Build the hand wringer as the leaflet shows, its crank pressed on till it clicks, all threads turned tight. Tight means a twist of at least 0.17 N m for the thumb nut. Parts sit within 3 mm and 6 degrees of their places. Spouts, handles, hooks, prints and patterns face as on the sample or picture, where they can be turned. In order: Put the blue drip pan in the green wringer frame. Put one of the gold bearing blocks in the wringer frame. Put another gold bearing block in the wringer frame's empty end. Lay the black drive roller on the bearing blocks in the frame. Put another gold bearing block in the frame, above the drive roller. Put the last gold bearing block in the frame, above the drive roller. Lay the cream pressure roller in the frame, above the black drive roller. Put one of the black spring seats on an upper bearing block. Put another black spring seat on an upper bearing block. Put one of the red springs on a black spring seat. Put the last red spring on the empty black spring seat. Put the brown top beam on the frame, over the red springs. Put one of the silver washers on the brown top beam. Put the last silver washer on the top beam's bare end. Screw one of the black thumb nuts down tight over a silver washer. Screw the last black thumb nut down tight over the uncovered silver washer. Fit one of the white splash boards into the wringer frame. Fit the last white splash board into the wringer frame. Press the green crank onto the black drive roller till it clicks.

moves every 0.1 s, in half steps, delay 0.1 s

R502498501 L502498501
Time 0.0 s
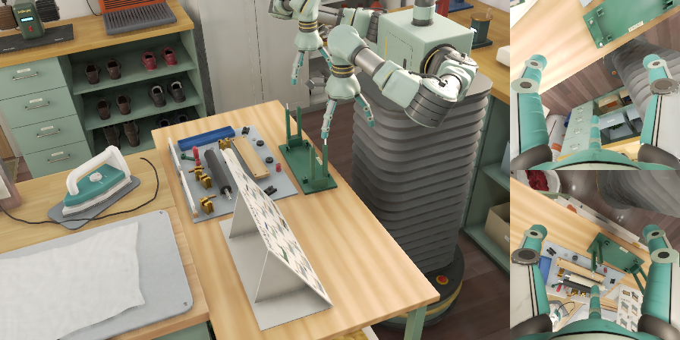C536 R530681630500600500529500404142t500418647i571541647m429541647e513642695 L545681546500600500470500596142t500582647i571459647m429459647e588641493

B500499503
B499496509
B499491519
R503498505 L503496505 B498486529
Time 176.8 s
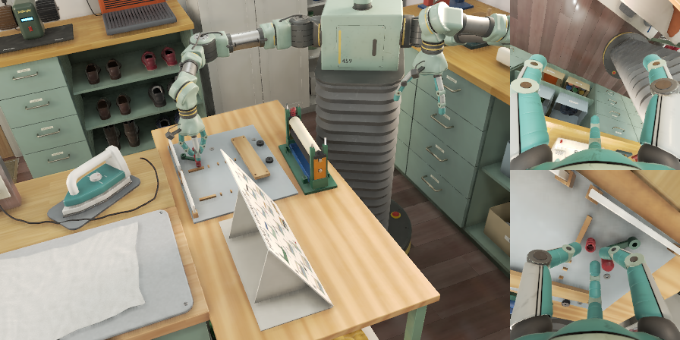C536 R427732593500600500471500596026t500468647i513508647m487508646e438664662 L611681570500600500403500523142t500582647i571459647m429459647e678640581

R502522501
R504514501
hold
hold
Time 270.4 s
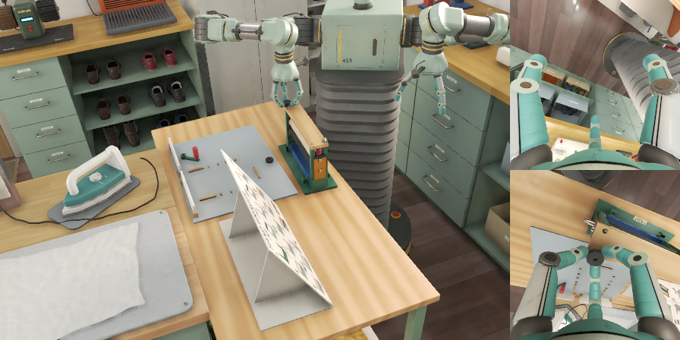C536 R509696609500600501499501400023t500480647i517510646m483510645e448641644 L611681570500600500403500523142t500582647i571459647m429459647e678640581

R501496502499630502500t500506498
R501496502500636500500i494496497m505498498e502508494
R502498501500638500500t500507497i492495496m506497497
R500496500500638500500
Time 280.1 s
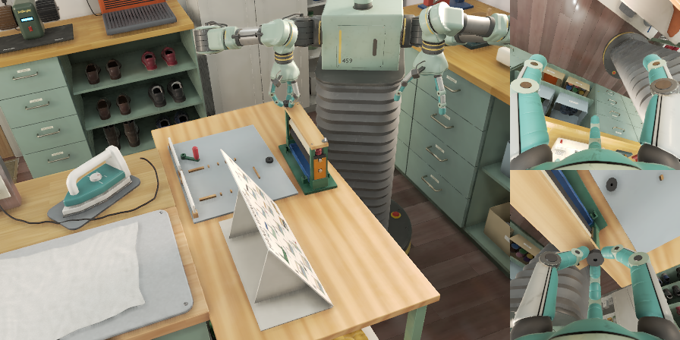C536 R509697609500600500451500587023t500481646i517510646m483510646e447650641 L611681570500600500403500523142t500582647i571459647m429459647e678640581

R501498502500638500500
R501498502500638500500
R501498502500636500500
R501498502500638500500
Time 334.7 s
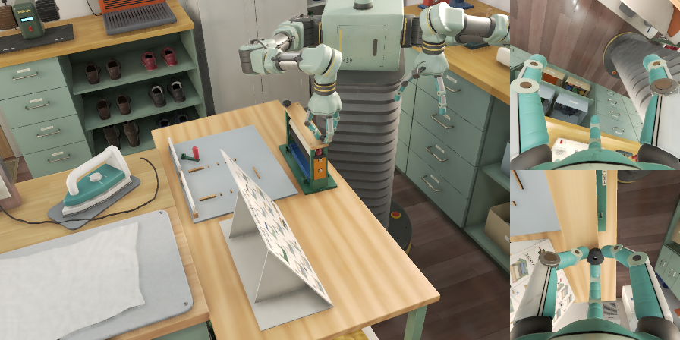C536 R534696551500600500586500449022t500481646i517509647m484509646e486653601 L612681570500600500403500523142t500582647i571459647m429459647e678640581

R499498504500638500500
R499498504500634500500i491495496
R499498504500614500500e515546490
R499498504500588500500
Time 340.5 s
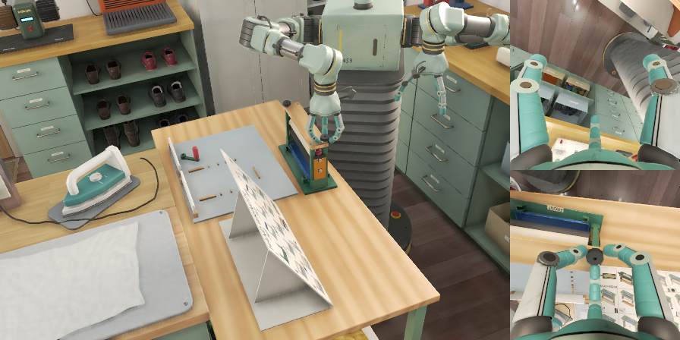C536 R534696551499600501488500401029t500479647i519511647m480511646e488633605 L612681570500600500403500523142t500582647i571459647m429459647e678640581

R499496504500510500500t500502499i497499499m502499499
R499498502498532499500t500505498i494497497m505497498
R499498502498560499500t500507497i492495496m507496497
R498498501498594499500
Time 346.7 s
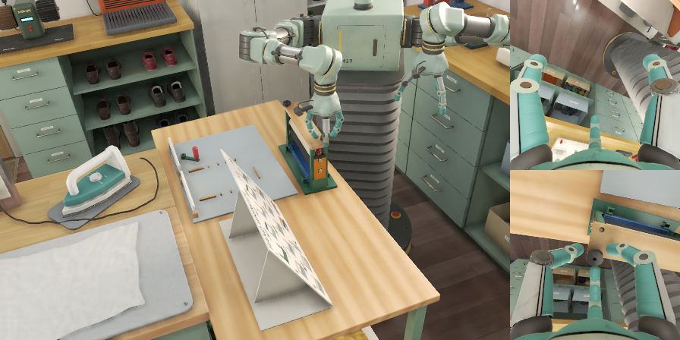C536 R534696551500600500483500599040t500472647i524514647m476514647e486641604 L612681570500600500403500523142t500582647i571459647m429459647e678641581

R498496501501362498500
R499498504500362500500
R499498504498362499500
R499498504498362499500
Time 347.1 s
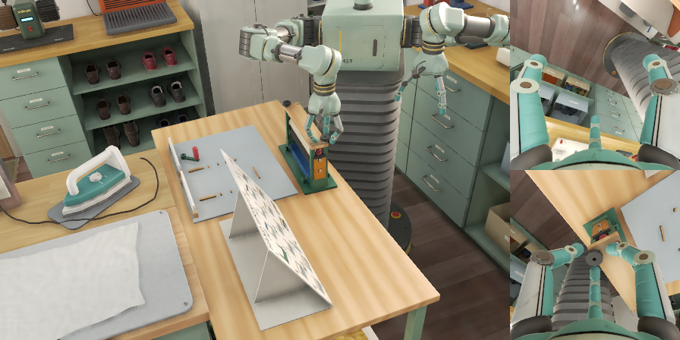C536 R534696551500600500416500555040t500472647i524514647m476514647e487639604 L612681570500600500403500523142t500582647i571459647m429459647e678641581

R499498504500362500500
R499496504500362500500
R499498504500362500500
R499498502500364500500
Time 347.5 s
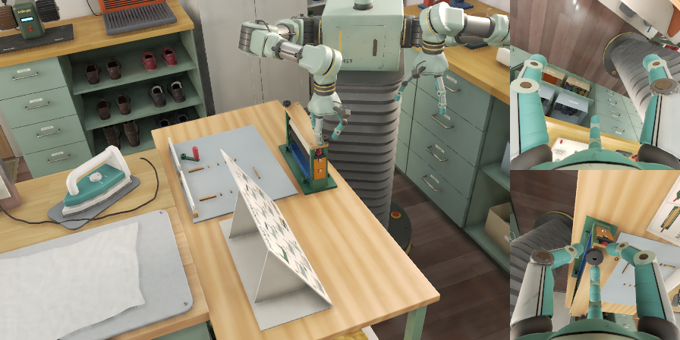C536 R534696551500600500403500475040t500472647i524514647m476514647e487636605 L612681570500600500403500523142t500582647i571459647m429459647e678641581

R499498502500364500500
R499498502500362500500
R499498504500366500500
R499496504500384500500
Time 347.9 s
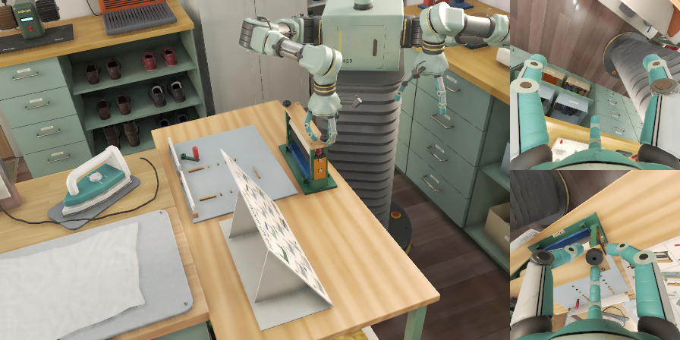C536 R534696551500600500452500412040t500472647i524514647m476514647e488633605 L612681570500600500403500523142t500582647i571459647m429459647e678641581

R499496504500410500500
R499496504500446500500
hold
hold
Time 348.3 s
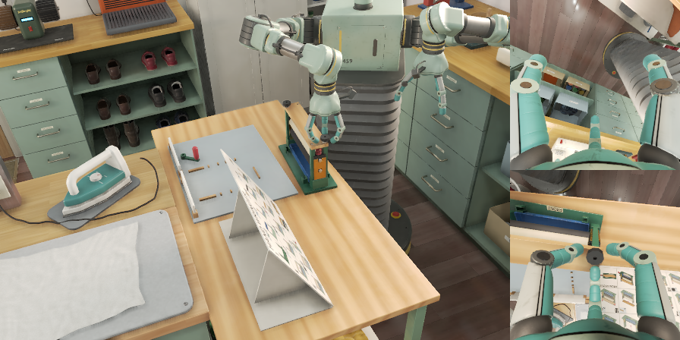C536 R534696551500600500491500400040t500472647i524514647m476514647e488632606 L612681570500600500403500523142t500582647i571459647m429459647e678641581

hold
R499498504500502500500t500505500i496498500m504498500
R499498504500504500500i495497500m505497500
R499498504500506500500t500505500i495497500
R499498502500508500500t500505500i495497500m505497500
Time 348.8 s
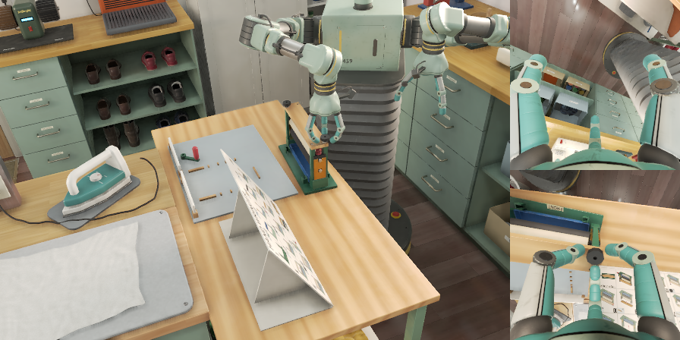C536 R534696551500600500490500400032t500476647i521512647m479512647e488632606 L612681570500600500403500523142t500582647i571459647m429459647e678641581

R499498502500508500500t500503499i497498499m503498499
R499498502500510500500t500506498i492496497m507496497
R499498504500530500500t500507497i491495496m508495496
R499498504500556500500t500506498i493496497m506497498
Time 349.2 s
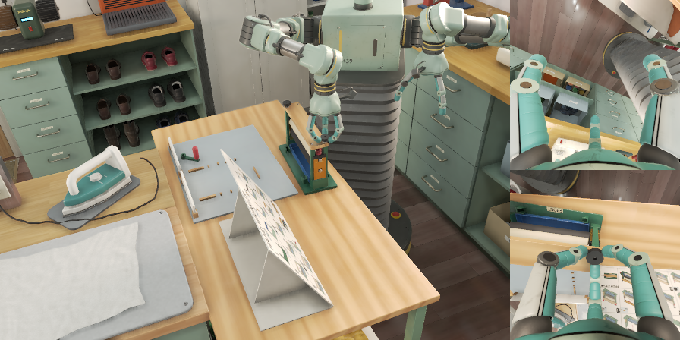C536 R534696551499600500485500401024t500480646i517510646m484510646e489633605 L612681570500600500403500523142t500582647i571459647m429459647e678641581

R497498503500588500500m505497498e497518495
R497498503500612500500t500504499i495497498m504498499
R499498504498624499500
R499498504498630499500t500505498i494497497m504497498
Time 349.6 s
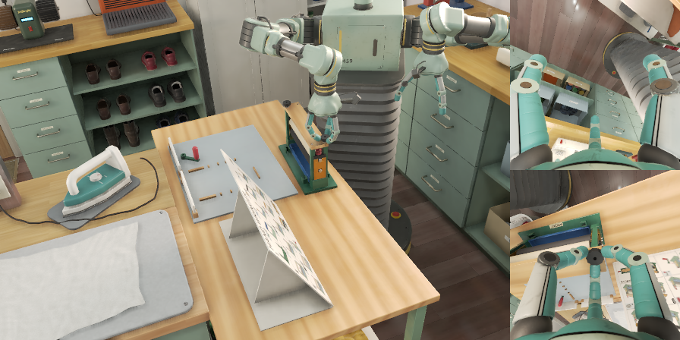C536 R534696551500600501437500422023t500480647i517509646m484509646e488635605 L612681570500600500403500523142t500582647i571459647m429459647e678641581

R499498504498630499500t500506498i493497497m505497498
R498498501500630500500t500506497i492496496m506496496
R498498501500630500500m506496497
R498498501500630500500
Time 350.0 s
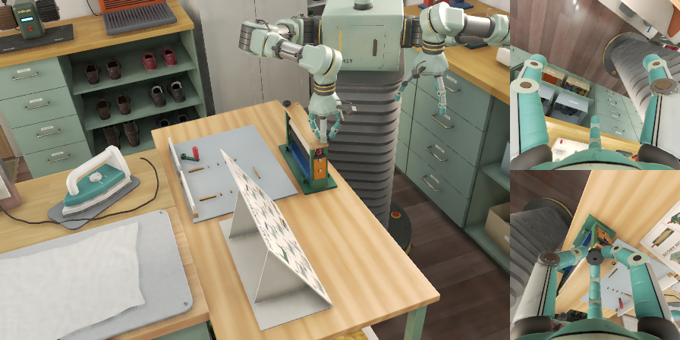C536 R534696551500600500401500489023t500480646i517509646m484509646e487637605 L612681570500600500403500523142t500582647i571459647m429459647e678641581

R499498504498632499500i493496497
R499496504498632499500
R497496503500632500500
R498496501500630500500e500522494
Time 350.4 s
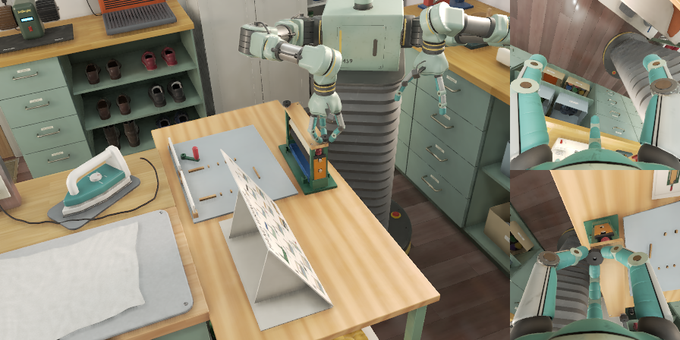C536 R534696551500600500422500563023t500480646i516509646m484509646e486639604 L612681570500600500403500523142t500582647i571459647m429459647e678641581

R498498501500630500500
R499498504500630500500
R497498503500630500500
R497498503500630500500
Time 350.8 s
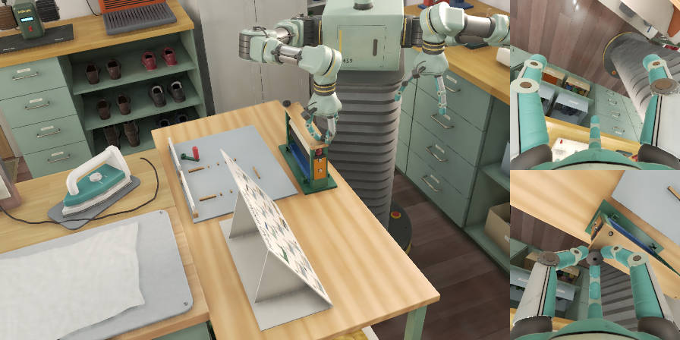C536 R534696551500600500489500599023t500480646i516509646m484509646e486642604 L612681570500600500403500523142t500582647i571459647m429459647e678641581

R497498503500630500500t500505498i495497497m506497497
R499498504500632500500t500504499i496497498m505497498
R499498502500632500500i495498498m504496498
R499498502500630500500t500503499i494500498m503494498e507528490
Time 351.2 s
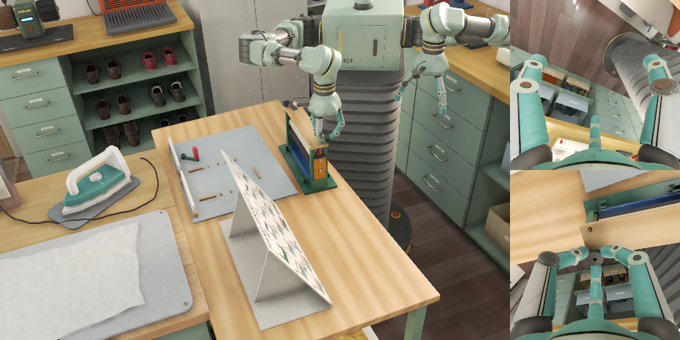C536 R534697551500600500562500578023t500481646i518507646m485512646e485645603 L612681570500600500403500523142t500582647i571459647m429459647e678641581

R499498502500630500500m503493498
R499498504500630500500i493501498m503492498
R498498501500632500500t500503499i492502498
R498498501500628500500t500504498i490502497m503490496
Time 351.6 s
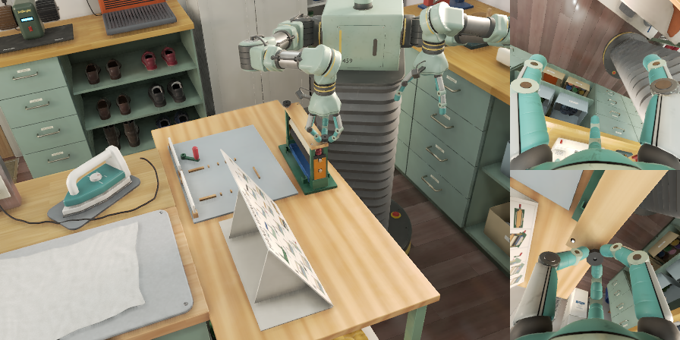C536 R534696552500600500599500512023t500481646i518507646m486513646e486650602 L612681570500600500403500523142t500582647i571459647m429459647e678641581

R498498501500610500500t500505498m502488497
R497498503500584500500t500506498
R497498503500552500500
hold
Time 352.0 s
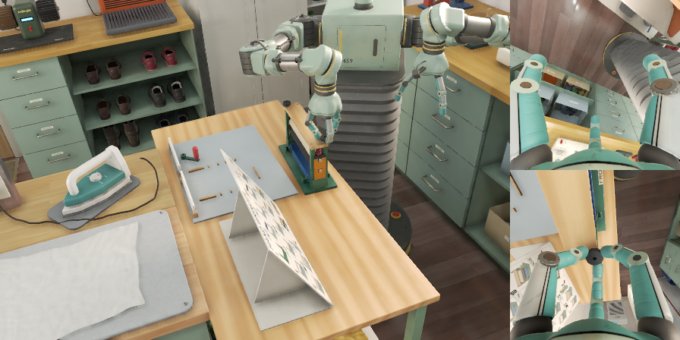C536 R534697551500600500588500453022t500480646i517509646m487513645e486652601 L612681570500600500403500523142t500582647i571459647m429459647e678641581

hold
hold
hold
R496498505500524500500t500510496i487499495m502484495
R497498503500548500500t500510495i486499494m503483494
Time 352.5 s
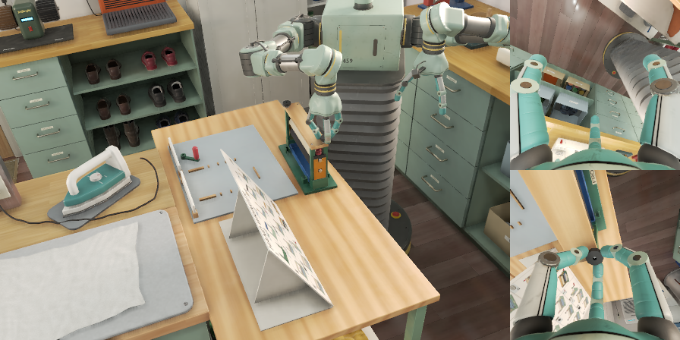C536 R534697551500600500585500447022t500480646i517508646m488513645e486653601 L612681570500600500403500523142t500582647i571459647m429459647e678641580

R497498503500580500500
R497498503500598500500
R496496505500610500500t501512494i484498493m505480493e511530491
R496496505500612500500t501515493i481497491m506477491
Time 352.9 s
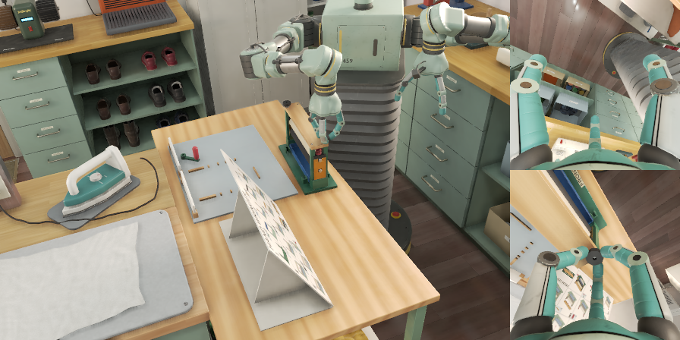C536 R534697551500600500553501415022t500480646i517507646m488514645e487656600 L612681570500600500403500523142t500582647i571459647m429459647e678641581

R497498503500598500500t501516493i478498491m508475490
R497496503498576499500i476500490m510477489
R499496504500546500500t501514494i475503490
Rt501513494i476505490m508478490
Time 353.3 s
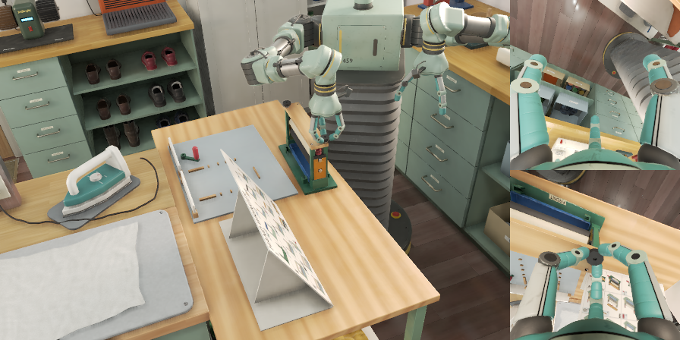C536 R534697551500600500502500400020t500482646i518503646m487512645e488662599 L612681570500600500403500523142t500582647i571459647m429459647e678641580

Rt501512494i477507491m507479491
Rt501510495i479507492m506481492
Rt501510496i480507493m506482493
R497498503t501507497i486501495m507489495
R497498503498500499500t500502499i495501499m502495499
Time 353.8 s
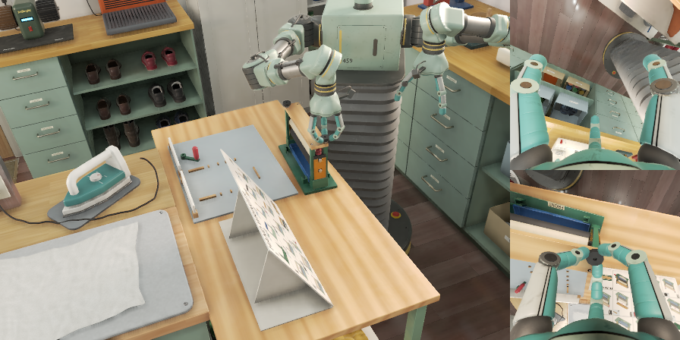C536 R534697551500600501497501400021t500482646i518503645m487513645e489662599 L612681570500600500403500523142t500582647i571459647m429459647e678641581

R497498503498498499500t500499500i501500500m499500500
R498498501500496500500t500498500i501502500m497500500
R498498501500490500500t500497500i502503500m496500500
R499498502500470500500t500496500i503504500m495501500
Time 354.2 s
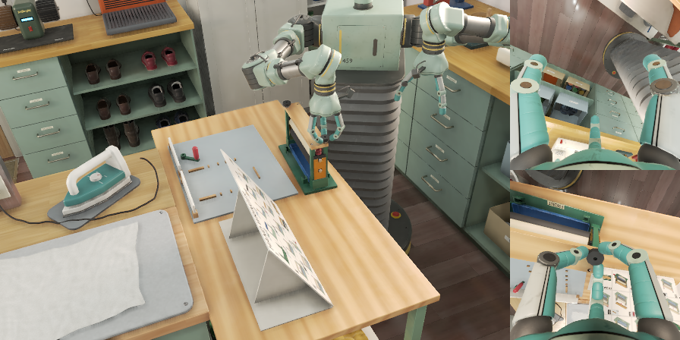C536 R534697551500600501500501400026t500479646i521503646m485514645e488662599 L612681570500600500403500523142t500582647i571459647m429459647e678641580

R499498504500442500500t500493500i506508500m493501500
R499496504500410500500i504509501m493500501e495466505
R499496504500388500500t500496501i502507501
R499496504500374500500m497500501
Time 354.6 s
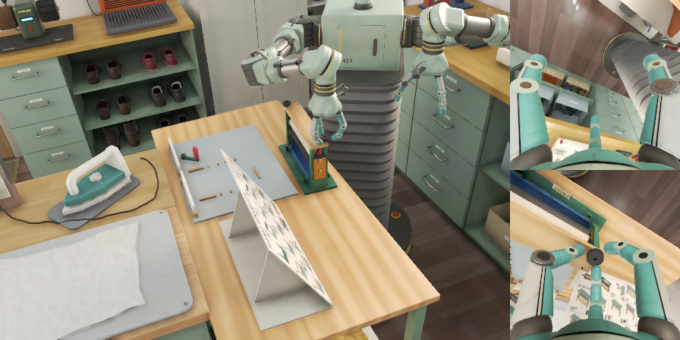C536 R534697551499600500544501410039t500473646i525512646m478514646e487657600 L612681570500600500403500523142t500582647i571459647m429459647e678641581

R499498504500370500500i499502500
R499498504500368500500m499500500
R499498504501370498500
R499498502501390498500
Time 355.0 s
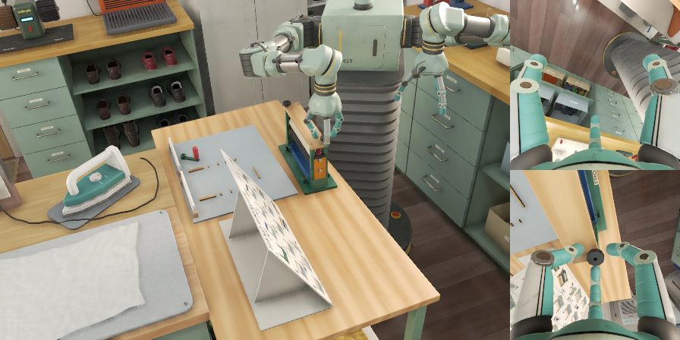C536 R534697551499600500595501468040t500472647i524514646m477514646e486652601 L612681570500600500403500523142t500582647i571459647m429459647e678641581

R499496502500414500500m499500500
R499498504500450500500
R499496504500476500500
hold
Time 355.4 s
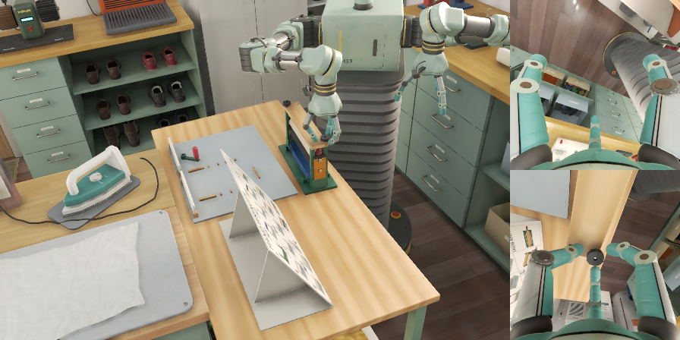C536 R534697551500600500600500507040t500472647i524514646m476514646e486650602 L612681570500600500403500523142t500582647i571459647m429459647e678641581

hold
hold
R499498504498502499500t500505500i497498500m503498500
R499498504498504499500t500506500i496498500
R499498504500506500500t500506500i496498500m504497500
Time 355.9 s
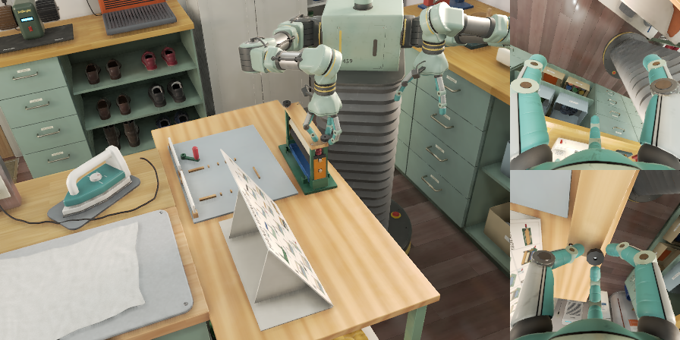C536 R534697551500600500600500506035t500476647i522513646m478513646e486650602 L612681570500600500403500523142t500582647i571459647m429459647e678641581

R499498502500506500500t500505500i496498500m504498500
R499498502500506500500t500504500i496498500m504498500
R499498502500510500500i496498500m504498500
R499498504500528500500t500503499i497498499m503498499
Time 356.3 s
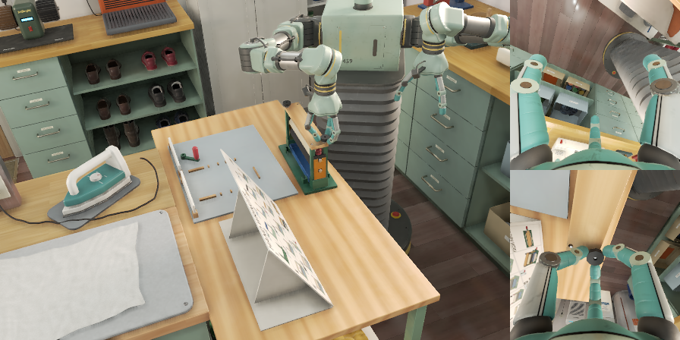C536 R534697551500600500600500502025t500480647i518511647m482511646e486650602 L612681570500600500403500523142t500582647i571459647m429459647e678641581

R499498504500550500500t500508497i491495496m508495496
R499498504500562500500t500512494i486492492m513492492
R499498504500560500500t500510495i488494494m510492494
R499496504500542500500t500509496i489496495m507493496
